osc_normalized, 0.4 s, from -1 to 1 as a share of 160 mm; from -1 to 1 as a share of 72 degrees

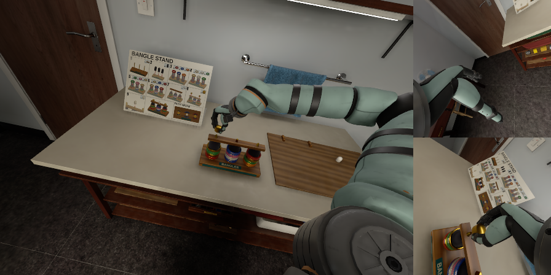R 504 -398 166, 0 0 -100, 100 -8 0, 19, tips 13 24 104, 17 55 105, 4 56 105. L 337 400 306, 0 0 -100, -100 0 0, 81, tips 13 10 103, 18 -89 104, 3 -90 105. Base. Head -37 31. Camera 187 -54 522, 55 -51 -66, -58 -80 14

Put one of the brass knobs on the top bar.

[-0.002, 0.012, -0.060, 0.000, 0.000, 0.000, 0.89, 0.000, 0.000, 0.000, 0.000, 0.000, 0.000, 0.000, 0.000, 0.000, 0.000, 0.000, 0.000, 0.000, 0.000, 0.000, -1.00, 0.000, 0.000, 0.000, 0.000, 0.000, 0.000, 0.000, 0.000, 0.000, 0.000, 0.000, 0.000, 0.000, 0.000]
